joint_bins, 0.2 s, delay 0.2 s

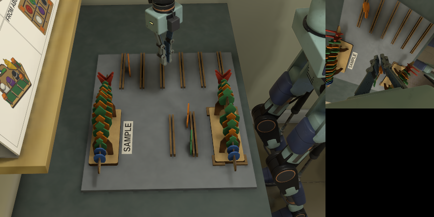R joints -28 39 -31 90 23 58 44, 561 61 195, -2 1 -100, -81 -59 1, 8. Torso joints 403. Base. Camera 672 1150 1097, -6 -69 -72, -99 10 -1

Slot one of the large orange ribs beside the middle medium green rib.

143 145 124 103 134 139 147 17 128 128 128 128
